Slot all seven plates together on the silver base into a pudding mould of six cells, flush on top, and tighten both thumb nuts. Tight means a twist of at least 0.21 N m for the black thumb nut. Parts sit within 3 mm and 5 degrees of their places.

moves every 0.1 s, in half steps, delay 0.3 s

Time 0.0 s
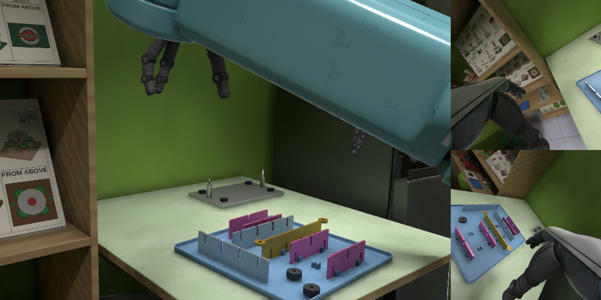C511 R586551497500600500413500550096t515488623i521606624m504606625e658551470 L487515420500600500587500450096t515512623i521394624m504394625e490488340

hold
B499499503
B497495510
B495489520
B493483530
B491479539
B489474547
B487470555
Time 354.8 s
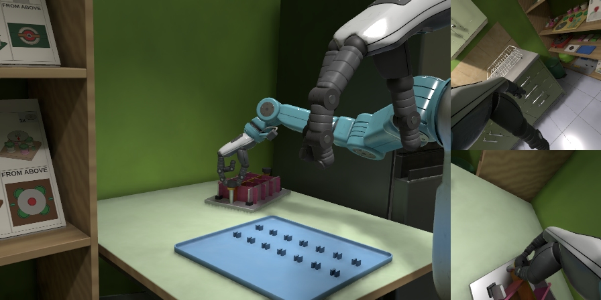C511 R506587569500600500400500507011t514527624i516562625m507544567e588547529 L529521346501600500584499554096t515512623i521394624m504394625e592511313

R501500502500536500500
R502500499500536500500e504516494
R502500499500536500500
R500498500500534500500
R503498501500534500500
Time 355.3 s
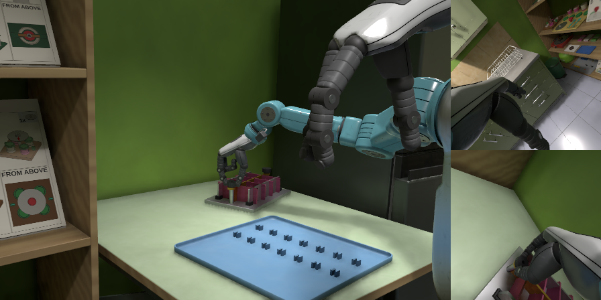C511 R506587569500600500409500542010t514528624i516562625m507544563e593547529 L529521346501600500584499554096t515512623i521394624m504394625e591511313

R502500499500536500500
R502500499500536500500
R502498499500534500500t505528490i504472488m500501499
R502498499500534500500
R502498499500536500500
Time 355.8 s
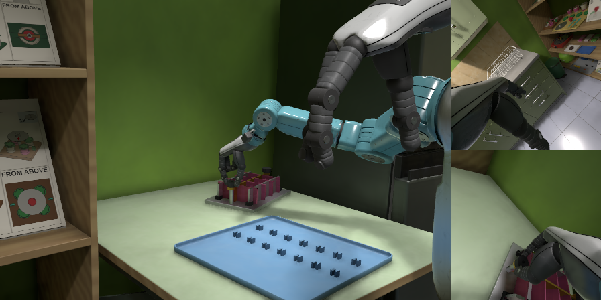C511 R506587569500600500425500567010t514528624i516562625m507544563e592550528 L529521346501600500584499554096t515512623i521394624m504394625e592511313

R502500499499536498500
R500500500499536498500
R500498500500534500500
R502498499500534500500
R502500499500534500500
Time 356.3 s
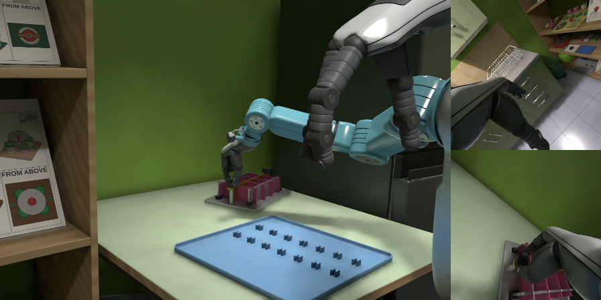C511 R507587569500600500454500589011t515528624i516563626m507545562e589550528 L529521346501600500584499554096t515512623i521394624m504394625e592511313

R502500499500536500500
R502498499499536498500
R502498499499534498500e473484503
R502498499500534500500
R502498499502536499500
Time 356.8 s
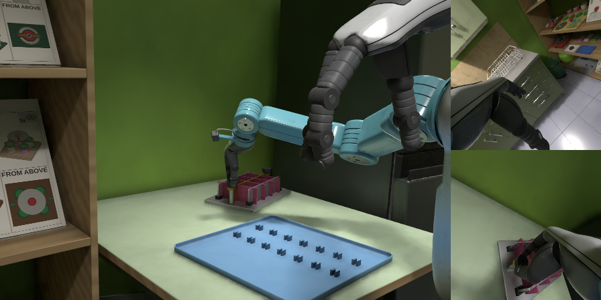C511 R507587569499600500485500599011t516528624i516563626m507545562e583551527 L529521346501600500584499554096t515512623i521394624m504394625e592511313

R501498497500536500500
R501498497500536500500
R502498499500534500500
R502498499499526498500
R502498499499514498500
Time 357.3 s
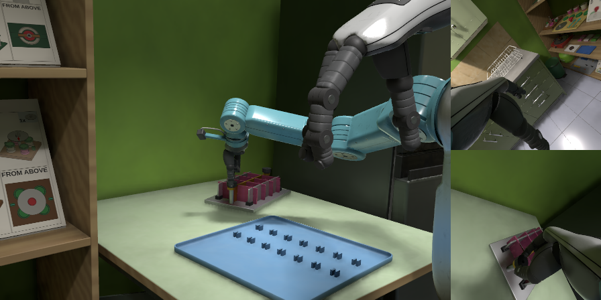C511 R507587569500600500514500599011t515528624i516563626m507545562e575548527 L529521346501600500584499554096t515512623i521394624m504394625e592511313

hold
Rt506528490i504471487
hold
R500498500500500500500
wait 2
Rt507528489
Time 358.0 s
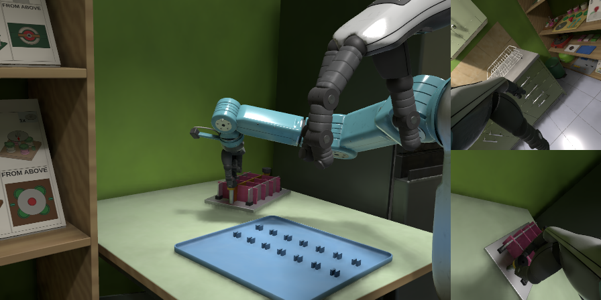C511 R507587569500600501532499595011t514528624i517563626m507545562e569547526 L529521346501600500584499554096t515512623i521394624m504394625e592511313

Rt505518495i502482494
Rt501503499i500497499
Rt500499500i500501500
R502500499t500499500i500501500
Rt500499500i500501500
Rt500498500i500502500
Rt501493500i500508500m500499503
Rt501495500i499508499m500498507
Rt501498500i499505499m500499508
Rm500499507
R500500500500496500500i499499500m500500505
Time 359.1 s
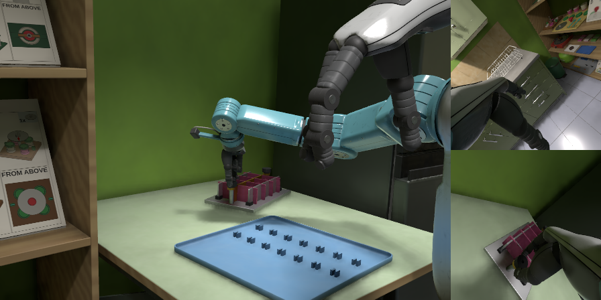C511 R507587569500600501532499595018t514524624i516568626m507545563e569547526 L529521346501600500584499554096t515512623i521394624m504394625e592511313

R500500500498484501500
R502500499498468501500m500500502
R502500499500452500500
R500500500500442500500
R500500500498440501500
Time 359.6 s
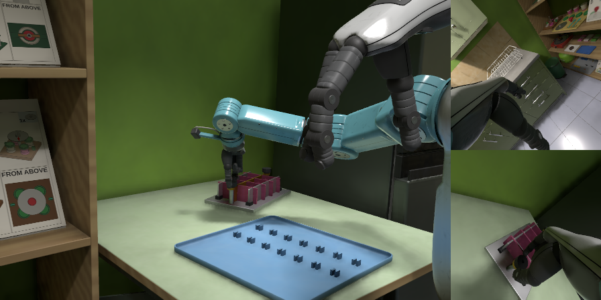C511 R507587569500600500528500596021t515521624i515572625m507543573e571548526 L529521346501600500584499554096t515512623i521394624m504394625e592511313

R500500500498440501500e553500505
R500500500498438501500
R500500500501438502500
R500500500501438502500
R500500500500438500500
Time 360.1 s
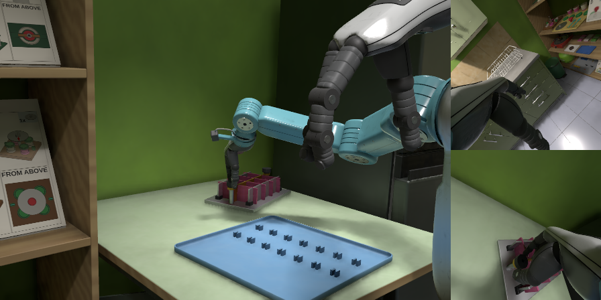C511 R507587569500600499477501597021t515521624i515572625m507543574e583550528 L529521346501600500584499554096t515512623i521394624m504394625e592511313

R500500500498440501500
R500500500498444501500
R500500500501454502500
R500500500500470500500
R500500500500486500500
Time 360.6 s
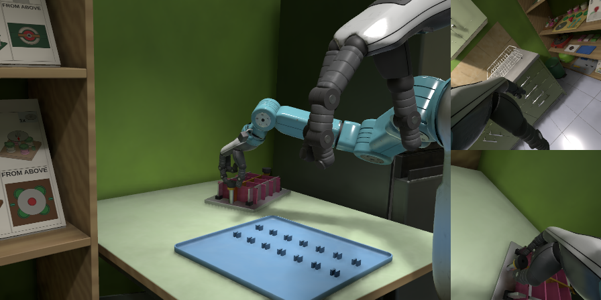C511 R507587569500600499428500569021t515521624i515572625m507543574e592550528 L529521346501600500584499554096t515512623i521394624m504394625e591511313

hold
hold
Rt500501500i500499500
Rt500504500i500495500
hold
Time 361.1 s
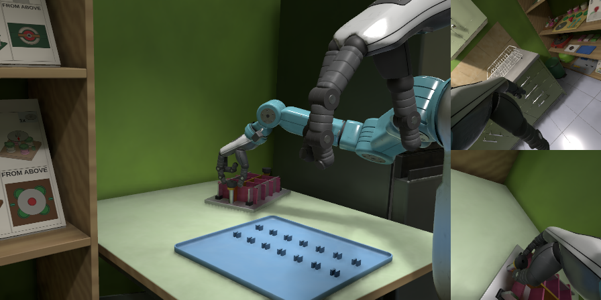C511 R507586569500600500413500550021t515521624i515572625m507543574e593550528 L529521346501600500584499554096t515512623i521394624m504394625e591511313

Rt500504500i500495500
Rt500504500i500495500
Ri500495500
Rt500501500i500497500
Rt501512497i502486496m500501499
Rt502523492i504476491m500500497
Rt503528490i505471488m500500497
Rm500500497
R500500500500508500500t502528490i505471488m500500497
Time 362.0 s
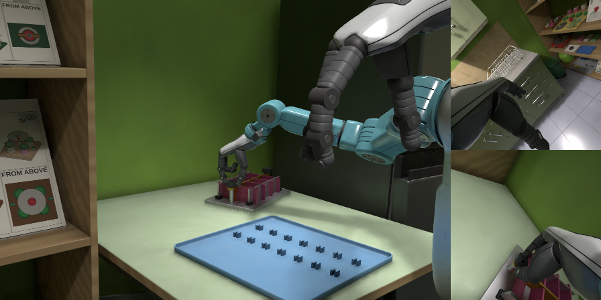C511 R507587569500600500413500550012t515527624i515565626m507543573e593550528 L529521346501600500584499554096t515512623i521394624m504394625e591511313

R500500500500516500500t502525491i500475490m500500497
R503500501500522500500t503528489i502473488m500500497
R506500504499524498500m500500497
R504500505499524498500t505528489m500500497
R504500505502526499500m500500497
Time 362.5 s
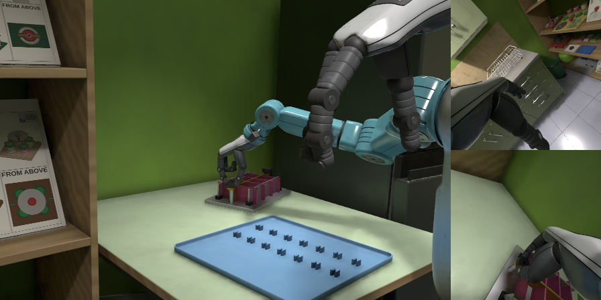C511 R506587568499600500416500555009t514529624i515563625m507543569e593550528 L529521346501600500584499554096t515512623i521394624m504394625e592511313

R506500504502526499500e498498501
R507500506500526500500
R507500506499520498500m500501499
R506500504501514497500
R506500504502510499500
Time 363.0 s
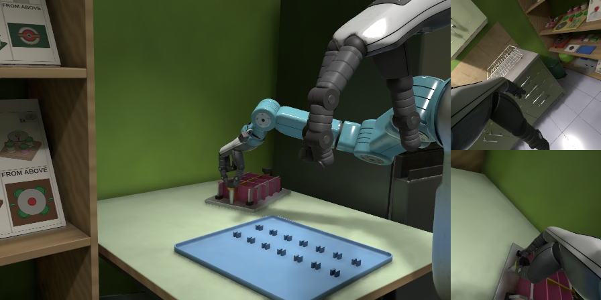C511 R506587568499600500430500571009t513529624i515563625m507543564e592550528 L529521346501600500584499554096t515512623i521394624m504394625e592511313

R507500506500510500500
R507500506499510498500
R507500506501510497500t508528489i505474489m500501499
R500500500500500500500
hold
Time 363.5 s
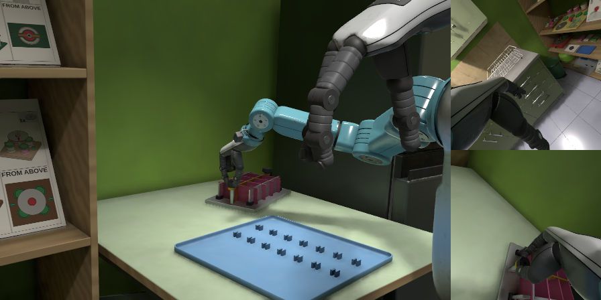C511 R506587568499600499439500579009t513529624i515563625m507544563e591550528 L529521346501600500584499554096t515512623i521394624m504394625e592511313

hold
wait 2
R503500501500502500500
R503500501500508500500
R503498501500516500500
R503498501500520500500
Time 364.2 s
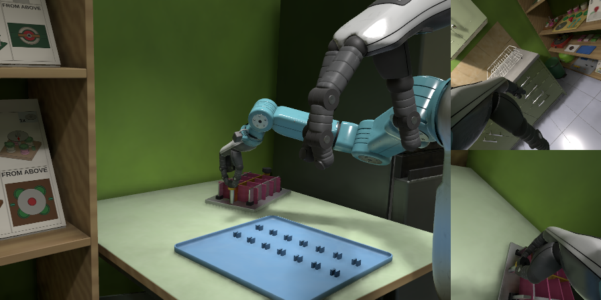C511 R506587568499600499439500579009t514530624i515562625m507545562e590550528 L529521346501600500584499554096t515512623i521394624m504394625e591511313

R503498501500520500500
hold
hold
hold
R503500501499508498500t509527489
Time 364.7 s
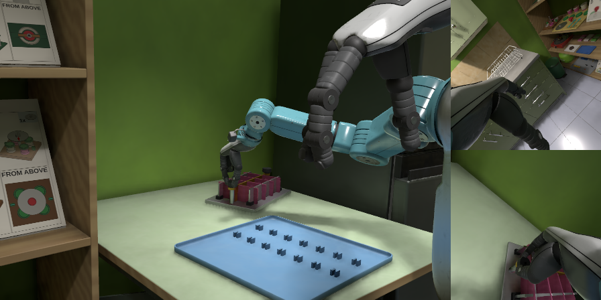C511 R506587568499600499448500585009t513530623i516562625m507545562e589551527 L529521346501600500584499554096t515512623i521394624m504394625e592511313

R503500501499512498500
R503500501500512500500
R503500501500512500500
hold
hold
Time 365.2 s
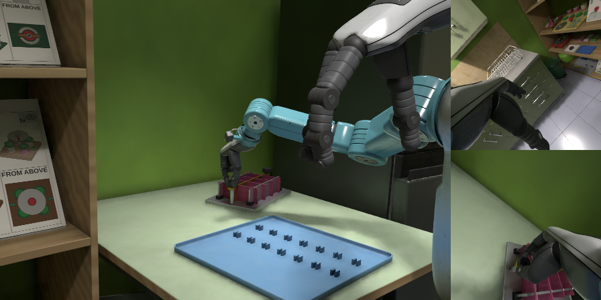C511 R506587568499600499453500588009t513530623i516562625m507545562e588551527 L529521346501600500584499554096t515512623i521394624m504394625e592511313

Rt507521493i502480493
Rt503507498i501493498
Rt500499500i500501500
Rt500499500i501501500
Rt500499500i500501500
